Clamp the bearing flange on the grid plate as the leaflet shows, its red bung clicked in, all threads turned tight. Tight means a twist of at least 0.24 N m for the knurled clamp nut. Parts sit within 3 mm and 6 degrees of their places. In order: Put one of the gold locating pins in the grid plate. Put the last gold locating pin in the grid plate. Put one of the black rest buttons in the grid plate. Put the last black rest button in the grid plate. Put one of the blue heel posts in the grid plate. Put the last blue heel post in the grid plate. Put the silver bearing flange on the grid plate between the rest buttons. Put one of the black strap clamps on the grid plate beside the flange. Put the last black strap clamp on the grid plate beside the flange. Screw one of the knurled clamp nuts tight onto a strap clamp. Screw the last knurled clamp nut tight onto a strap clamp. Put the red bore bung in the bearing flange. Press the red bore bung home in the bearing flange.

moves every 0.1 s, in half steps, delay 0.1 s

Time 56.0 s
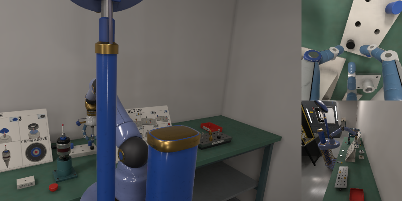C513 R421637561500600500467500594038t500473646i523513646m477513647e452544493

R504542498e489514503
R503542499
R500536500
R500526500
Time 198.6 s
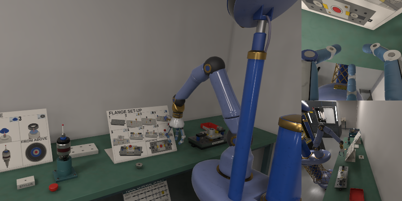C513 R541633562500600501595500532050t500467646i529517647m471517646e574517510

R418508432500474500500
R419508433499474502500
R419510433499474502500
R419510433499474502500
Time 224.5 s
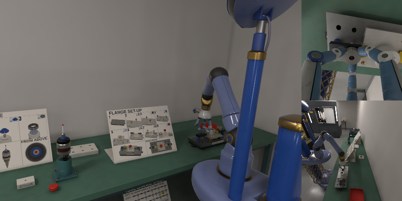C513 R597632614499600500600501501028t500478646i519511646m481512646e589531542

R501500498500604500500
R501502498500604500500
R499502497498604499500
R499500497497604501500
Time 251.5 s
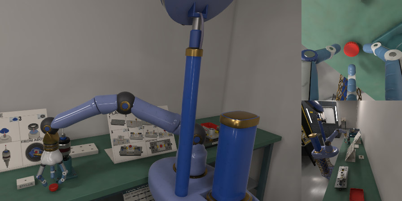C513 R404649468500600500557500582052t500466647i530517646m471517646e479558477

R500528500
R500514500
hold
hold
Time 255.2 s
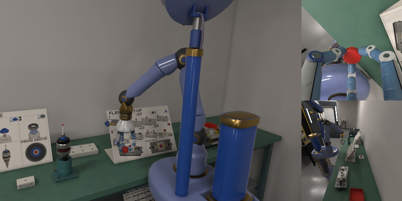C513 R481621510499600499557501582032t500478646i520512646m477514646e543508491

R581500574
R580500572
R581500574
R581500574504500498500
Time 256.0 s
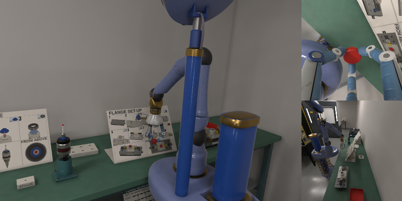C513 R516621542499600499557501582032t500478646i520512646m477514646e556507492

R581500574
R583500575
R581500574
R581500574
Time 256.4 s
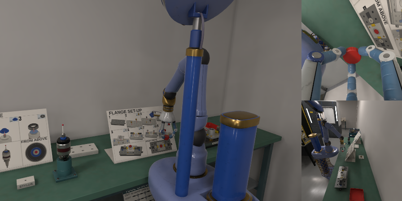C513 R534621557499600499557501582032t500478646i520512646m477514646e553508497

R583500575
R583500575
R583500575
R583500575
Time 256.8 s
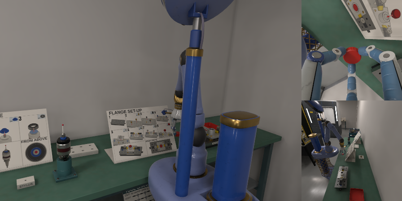C513 R552621573499600499557501582032t500478646i520512646m477514646e546510508

R583500575
R582500573
R582502573
R583502571e504538576
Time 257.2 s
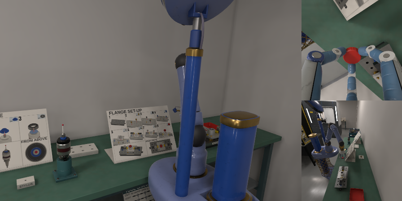C513 R569621589499600499557501582032t500478646i520512646m477514646e544517525

R583500571
R582500568t499514494i484490492m520488490
R585500568
R585500568
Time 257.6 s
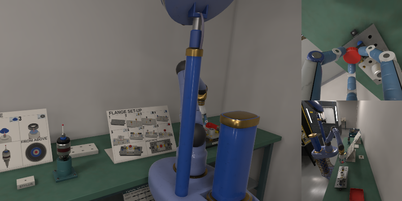C513 R588622605499600499557501582032t500478646i520512646m477514646e549527541

R583500567
R583500567
R580500564
R571504556
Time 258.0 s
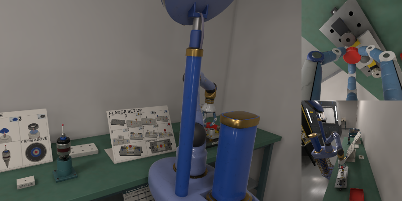C513 R606621619499600499557501582032t500478646i520512646m477514646e562540554

R548514537
R525520520
R506514509
R501504503t499512495i486493494m518489491
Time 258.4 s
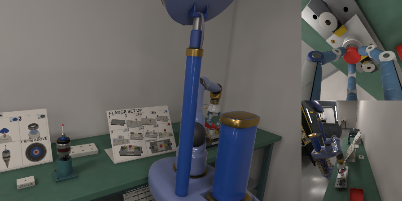C513 R613625625499600499557501582032t500478646i520512646m477514646e568548559

Rt499509497i490494496m516490493
Rt499509497
R500500500t499510496
R498508499t499510496
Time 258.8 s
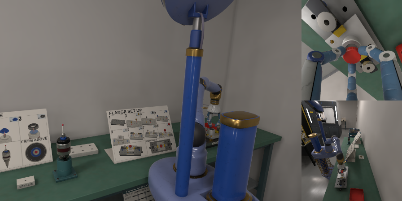C513 R613625625500600500557501582032t500477647i521511646m478514646e568547559

R498516499
R498520499
R499518497
R500510500
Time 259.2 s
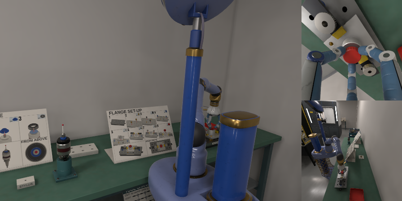C513 R613629624500600500557501582032t500477647i521511646m478514646e568548559

hold
R500500500
hold
Rt499508497i492497497m512492495
Rt500503499i497499499m504497499
Rt500499500i501500500m499500500
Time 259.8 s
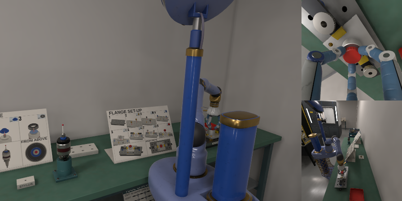C513 R613629624500600500557500582033t500477647i521512646m478514646e568548559

Rt500499500i501500500m499501500
R500498500t500498500i501501500m499501500
Rt500498500i502501500m498501500
R500498500t500497500i503502500m497501500
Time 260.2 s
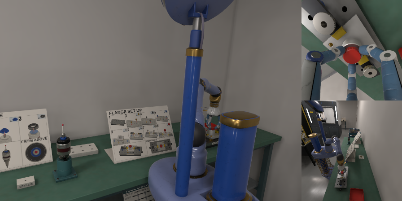C513 R613629624500600500557500582037t500475647i523512646m476515647e568548559

Rt500497500i502501500m498501500
Rt500497500i501501500m500499500
Rm501499500
hold
Rt500504500i498499500m502498500
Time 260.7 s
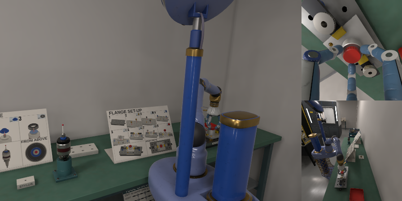C513 R613629624500600500557500582042t500471647i525514646m474515647e568548559

Rt500506500i496498500m504497500
Rt500506500i496498500m504497500
Rt500506500i496498500m501500500
Rt500502499i499500500m502499499
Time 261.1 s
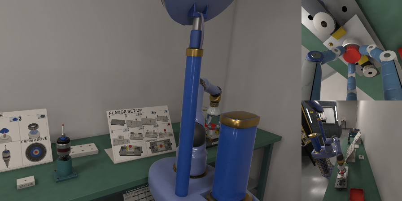C513 R613629624500600500557500582035t500476648i522512647m476514647e568548559

Rt500514494i484491492m518490492
Rt500524487i471483481m532481481
Rt500524487i471483481m531482481
R500500500i472484482
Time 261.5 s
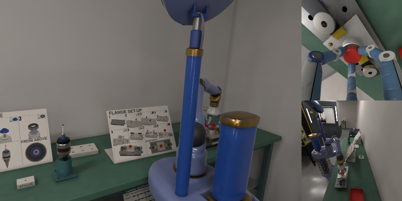C513 R613629624500600500557500582031t500479646i520511646m477513646e568548559

R500506500i473485483
R500512500
R500518500t500524487i471484481m532481479
R500524500t500527485i467482477m535479476
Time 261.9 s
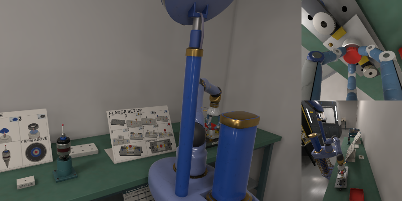C513 R613630624500600500557500582031t500479646i520511645m478513646e568548559

R499528502t500530482i464480474m537478473
R501532503t500531481i463479472m539477471
R501532503
hold
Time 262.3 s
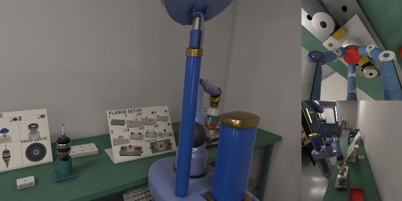C513 R613630624500600500557499582030t500479645i520511645m478513645e568549559

hold
R501522503
R501510503
R499500502
R499494502
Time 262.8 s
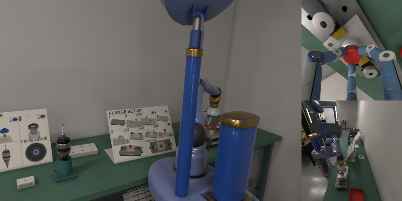C513 R613630624500600500557500582030t500479645i520511645m478513646e568548559

R500492500
hold
Rt500529483i465481475m537479474
Rt500530482i465480473m537478472
Rt500524487i470484481m531482480
Rt500509496i489494495m512493495
Rt500499500i500500501m500500501
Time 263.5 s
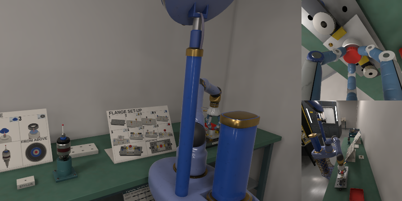C513 R613629624500600500557500582031t500479646i520511645m478513646e568548559

R500494500t500499500i501500500m499501500
R500494500t500499499i501501499m499501499
Rt500499499i501501499m499501499
R500496500t500494500i505503500m496502500
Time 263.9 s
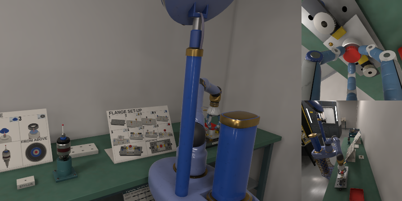C513 R613628624500600500557500582035t500476646i522512646m476514646e568548559

R500480500t500492501i506504501m495503500
R499458497t500493501m497502500
R498440492
R494426487
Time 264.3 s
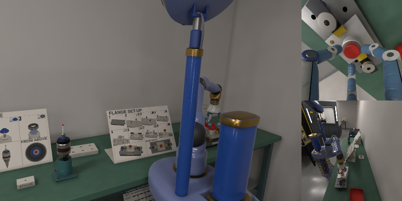C513 R613622624500600500557500582048t500468646i527515646m472517646e568545557

R489416476500500500500t500499500i501501500e484464476
R488414471e480460471
R487428475
R493450481
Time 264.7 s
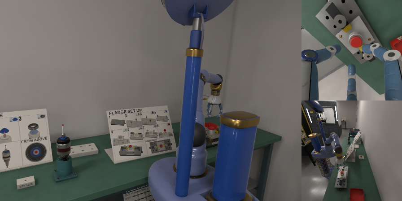C513 R610604619500600501558499582049t500467646i528516646m472517646e564536551

R496476491
R498492496
hold
hold
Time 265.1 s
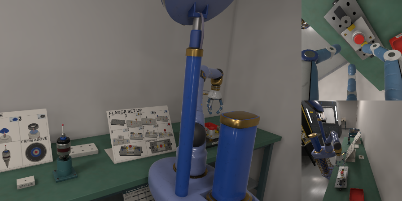C513 R610599617500600500558500582049t500467646i528516646m472517646e564535550

hold
hold
hold
hold
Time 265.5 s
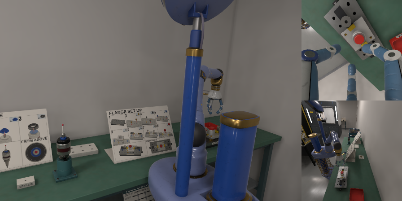C513 R610599617500600500558500582049t500467646i528516646m472517646e564535550

hold
hold
hold
hold
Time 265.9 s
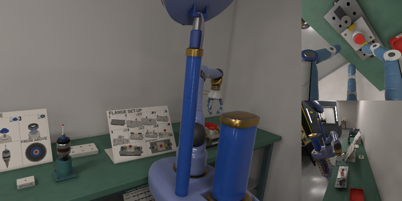C513 R610599617500600500558500582049t500467646i528516646m472517646e564535550

done
